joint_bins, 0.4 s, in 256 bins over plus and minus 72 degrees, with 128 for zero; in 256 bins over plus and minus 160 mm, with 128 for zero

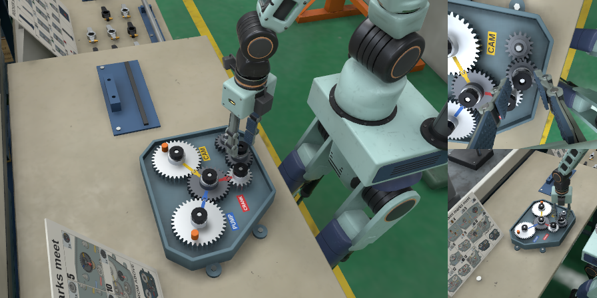R joints -12 9 -20 145 6 26 -127, 299 -32 101, 0 0 -100, -91 -41 1, 43. Torso joints 405. Base. Camera 605 551 828, -27 -60 -75, -94 34 7

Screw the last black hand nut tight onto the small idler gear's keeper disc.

128 128 128 128 128 128 128 34 128 128 128 128
